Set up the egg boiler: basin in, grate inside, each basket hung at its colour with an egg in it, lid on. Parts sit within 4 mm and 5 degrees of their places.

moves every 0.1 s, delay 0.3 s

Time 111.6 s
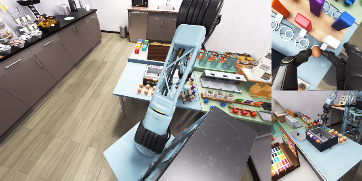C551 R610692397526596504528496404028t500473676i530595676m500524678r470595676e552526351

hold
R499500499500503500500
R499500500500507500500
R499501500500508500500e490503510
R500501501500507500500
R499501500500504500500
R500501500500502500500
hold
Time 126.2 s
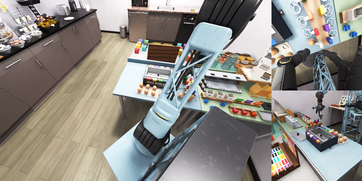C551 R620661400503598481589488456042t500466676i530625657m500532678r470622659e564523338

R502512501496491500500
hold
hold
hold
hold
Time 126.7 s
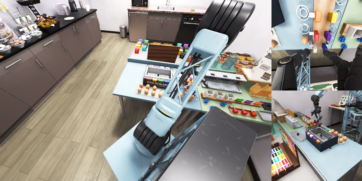C551 R623667401507595470598487482042t500466676i530625657m500532678r470622659e569529344

hold
hold
Re503501499
Re507501496
Re509502494
Re510502494
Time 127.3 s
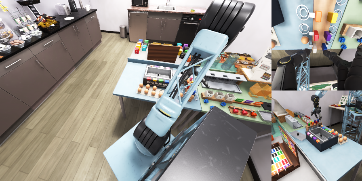C551 R623666401507595471597487482042t500466676i530625657m500532678r470622659e570529344

Rr500503497e509501494
R498494499502504499500t500501500m500499500
R496487499505508498500t500504499i500497502m500494499r500501499
R490484497509514496500t500502500i500499500m500499500r500503497
R485488495513520495500t500502500i500499500m500497500r500503497
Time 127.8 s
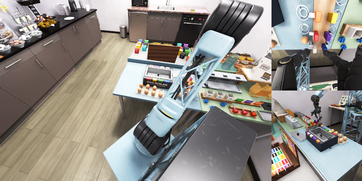C551 R623666401507596471597486479042t500466676i530625657m500532678r470622660e573529341

R479494495515525492500t500500501i500502498m500502501r500505496
R476501495515528490500i500502499r500503497
R478511496514526489500i500501500r500504496
R484521497512523489500r500502498
R488527498509520490500i500499501
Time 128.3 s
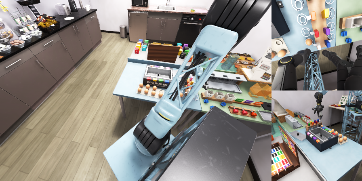C551 R616661400511599488583484446038t500468676i530624657m500529678r470622659e559519332

R492529499507517491500
R496531499505514492500
R498532500504512492500e487512531
R498529500503510493500
R499524500502508494500
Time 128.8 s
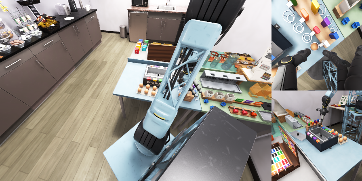C551 R609674399527596499552485416039t500468676i530624657m500530678r470625656e549519340

R499515500502505496500
hold
hold
hold
hold
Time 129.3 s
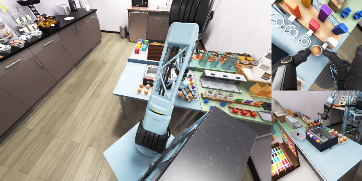C551 R609686398535594499538485409039t500468676i530624657m500530678r470625657e543524351

R502501499498503503500
R503503498498505505500
R503507498498504506500
R500511499498503505500
R500512500
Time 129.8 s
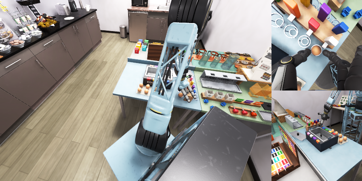C551 R609686398533594497535484408039t500468676i530624657m500530678r470625657e547525351

R500511500
R500506499
hold
hold
R499500500
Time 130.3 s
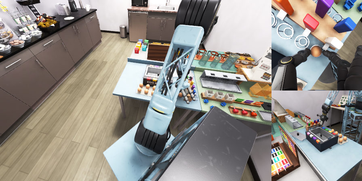C551 R609692398528596493533484407039t500468676i530624657m500530678r470625657e551528354

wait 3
Rt500504500m500496500
Rt500506500m500495500
Rm500495500
Rt500502500m500495500
Rt500502499m500497499
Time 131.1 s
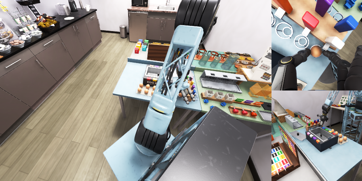C551 R609692398528596494533484407036t500469676i530624657m500529678r470625657e551528354

Rt500505498i500498502m500493497r500496503
Rt500506498i500495504m500492497r500493506
Ri500494505m500493498r500493506
Ri500494505r500492506
R500499500501500500500i500493506r500492506
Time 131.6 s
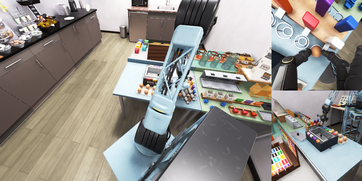C551 R609692398528596494533484407029t500472676i530624658m500525678r470623658e551528354

R501499499503500501500i500493505r500492505
R501499498505500502500i500496503r500494504
R501499497506500503500
R501500497507499503500t500505499i500498501r500498502
R501501497506499502500
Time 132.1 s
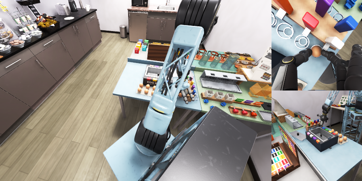C551 R609692398527596498533488406027t500473676i530612667m500524677r470610667e553527352

R501501499
R500502500501499500500i500497502m500494499r500499501
R501502500500496500500
R501502499500495500500
Rr500501499
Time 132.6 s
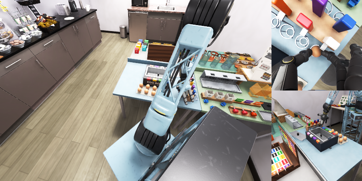C551 R610691397524597505534497406026t500474676i530610668m500524677r470609669e556525347

R500502499499504500500
R499502500499512500500
R499502500500512500500r500499500
R500502499500507500500
R500502499500500500500
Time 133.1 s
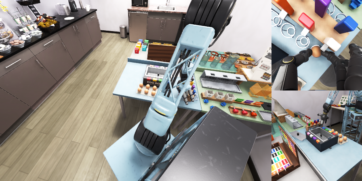C551 R610692397524597505534497406026t500474676i530608670m500524678r470609669e555525348

R500502499499493500500
R500502499499492500500
R500502499
hold
R499501499500499500500
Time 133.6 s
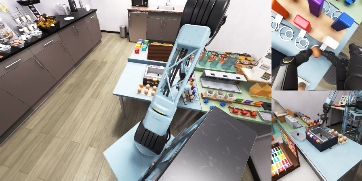C551 R610692397524597505532497405026t500474676i530608670m500524678r470608669e555525348

hold
hold
Rt500503499m500496498
Rt500501500m500498500
Rt500499500m500501500
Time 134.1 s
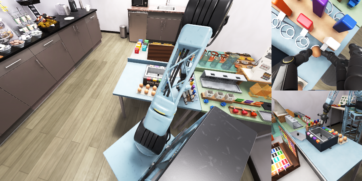C551 R610691397524597505534497406027t500474676i530608670m500524678r470608669e555525348

hold
Rt500499500m500501500
Rt500499500m500501500
Rt500497500m500503500
Rt500493500i500505496m500507500r500506497
Rt500492500i500511492m500507500r500511493
Ri500513490m500504500r500512491
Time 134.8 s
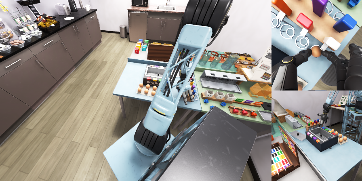C551 R610692397524597505534497406031t500472676i530608670m500526678r470608669e555525348

R500499500t500498500i500511492r500509492
R500492500t500501500i500507494r500507494
R500483500r500505496
R500472500499496502500i500501499
R501465500497491504500i500505496
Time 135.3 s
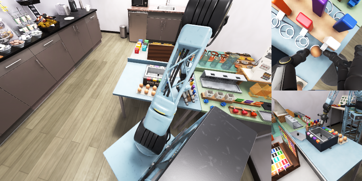C551 R610691397524597505534496406044t500465676i530623658m500532678r470622659e555525347

R503460499495487506500i500505496e503486469
R503458501494484507500e502488472
R503460503493482508500
R510465503490477509500
R516473505487472510500
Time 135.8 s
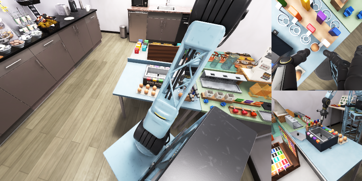C551 R610670397515599502553493416042t500466676i530624658m500532678r470624657e555517332

R520486507485470510500
R522497507485470508500
R520505507485471506500e527523523
R516510506487475503500e523522523
R510514504490482501500
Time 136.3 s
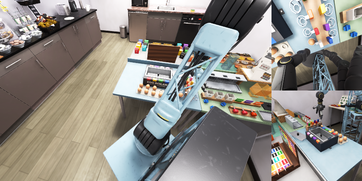C551 R619661400504598482589489456042t500466676i530623658m500532678r470624657e565522333

R505514502494488500500
R501509500497494500500
R500503500
hold
hold
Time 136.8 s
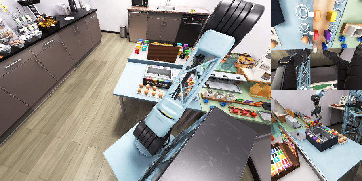C551 R623666401507595470597487482042t500466676i530623658m500532678r470624657e573529342

hold
R499501497504500499500t500502500m500498500
R498502495509500498500t500506500m500495500
R497502493512500497500t500509500m500491500
R497502493512500497500t500505500m500495500
R498502493512500497500t500505500m500495500
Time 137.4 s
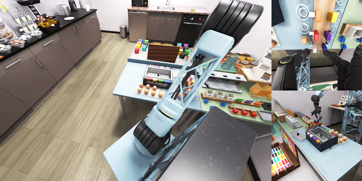C551 R623667400508596474597486481041t500467676i530623658m500531678r470624657e571527339

R498502493513501497500t500501500m500499500
R497503492513501497500t500504499i500499500m500494498r500499501
R497504493512500497500t500501500i500501498m500499500r500500499
R498507494510500498500i500502498m500499500
R498510496508500499500t500503499i500503497m500496499r500499501
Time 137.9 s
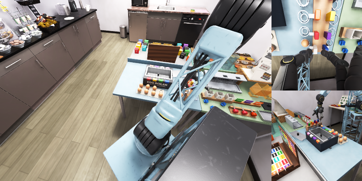C551 R622668397514599496596486477026t500474676i530623658m500524678r470624657e566520328

R499514498505500499500t500502500i500505495m500499500r500503497
R500514499i500504496m500497499r500503497
R500509500500500500500t500500501i500505495m500501501r500503497
Rt500501500m500499500
Rt500504499i500503497m500495499r500502498
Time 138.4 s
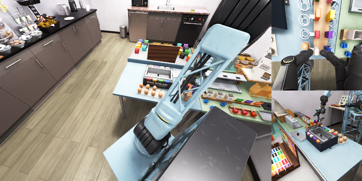C551 R621674395517598510596486475020t500477675i530619662m500520677r470621660e566519326

Rt500500501i500505496m500501501r500505496
Rt500499500
Ri500505496
Rt500499500i500504496r500504496
Rt500502500m500498500r500502498
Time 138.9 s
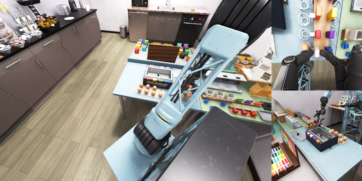C551 R621675395517598510596486475019t500478676i530621661m500520678r470621660e567519326

R501500498t500505500m500495500
R502501497
Rt500505500m500495500
Rt500499500m500494500
Rt500502499i500498502m500495498r500502498
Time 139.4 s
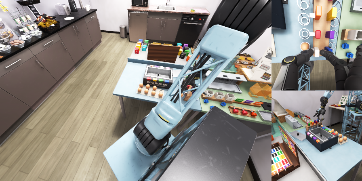C551 R621675395517598510596486475015t500479676i530624657m500518678r470622660e567519326

Ri500494505r500499501
Rt500505499i500493506m500495498r500498502
Ri500492506r500497502
Ri500493506r500497502
Ri500493505
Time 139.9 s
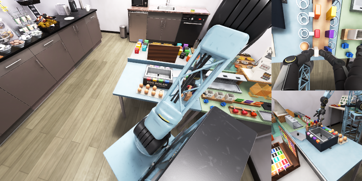C551 R621676395517598510596486475012t500480676i530620661m500516678r470620661e567519326

Rr500495503
Ri500498501m500494498r500494504
Ri500499501
hold
Rt500505498i500499500m500492497
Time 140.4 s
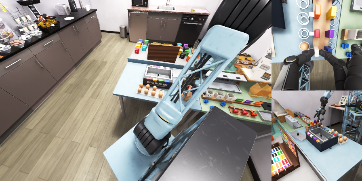C551 R621675395517598510596486475012t500481676i530611667m500516679r470614665e567519326

R500496500t500508497i500498501m500487495r500497502
R500492500t500512495i500496503m500481492r500493504e499497493
R499489500i500492505r500492505
R499489500t500512495i500492505r500492505
R500488500r500492504
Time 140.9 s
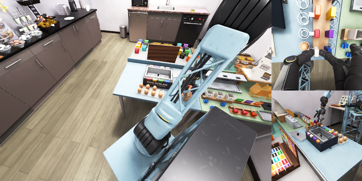C551 R621673394517598510596486475010t500482676i530609669m500515678r470607669e567519325

R500487500i500495503r500492504
R500485500
R499486500
R500491500i500498501r500497501
hold
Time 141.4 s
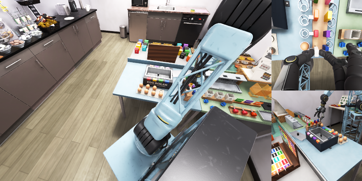C551 R621667394517598510596486475010t500482676i530600674m500515678r470597675e564516321

hold
hold
hold
R497493504500498500500
R495486509500496500500
R492477514500494500500
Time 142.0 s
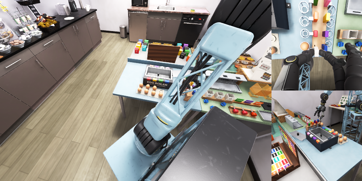C551 R621665395517598510596486475010t500482676i530598675m500515678r470594676e563516320

R489471519500492500500
R485464527500488500500e492495492
R480462535500484501500
R477467544500478501500
R472475552500473500500
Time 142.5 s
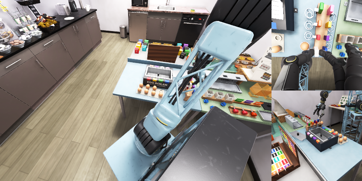C551 R617654402516598512598486486010t500482676i530598675m500515678r470594676e558513317

R469486557500469500500e515510517
R468494559500467500500e523515522
R469499559500467501500e525519527
R468500559500467501500e525523531
R468501559501467500500e525526533
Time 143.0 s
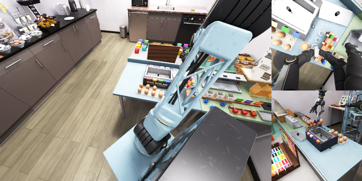C551 R601641431508598517591486539010t500482676i530598675m500515678r470594676e562517324

R469501559501467500500e524530536
R469502559501467500500e522534541
R469505558501468500500e518537544
R474517548501474500500e514537541
R481529536501482500500
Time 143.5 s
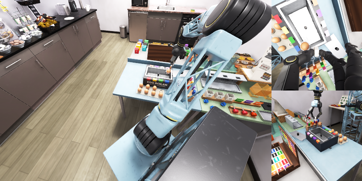C551 R583641464496598518551487585010t500482676i530598675m500515678r470594676e575532343

R490535520501491501500
R497535507501497500500
R501528500501500500500
R500519500
R501510500
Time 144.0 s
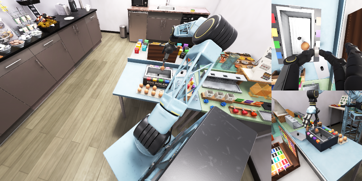C551 R574655480490598516523487596010t500482676i530598675m500515678r470594676e580548360

hold
hold
hold
hold
R500502501
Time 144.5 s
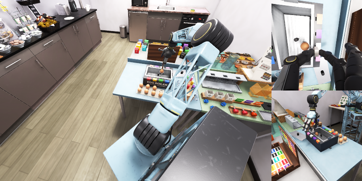C551 R575661480490598517524486596010t500482676i530598675m500515678r470594676e581549361

R501505501499500500500
R501506501
R501505501
R500502500
hold
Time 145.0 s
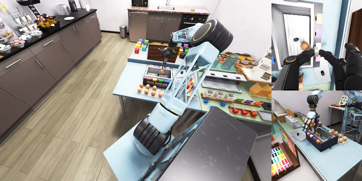C551 R575663480490598516524487596010t500482676i530598675m500515678r470594676e581550362

hold
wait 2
R500501500
R500503500
R500504500
R499504500e505503500
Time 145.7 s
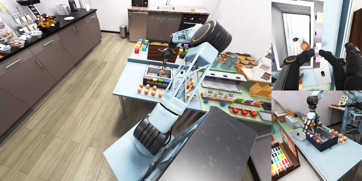C551 R575663481490598516524487596010t500482676i530598675m500515678r470594676e581551363

R500499500e500500500
R501499500
hold
hold
hold
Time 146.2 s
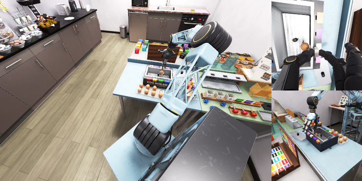C551 R575664481490598516524487596010t500482675i530598675m500515678r470594676e581551363

hold
R499495498
R499491496
hold
R499498498
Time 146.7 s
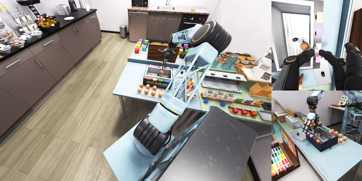C551 R575663480490598516524487596010t500482675i530598675m500515678r470594676e581551363

hold
hold
R500499500
hold
hold
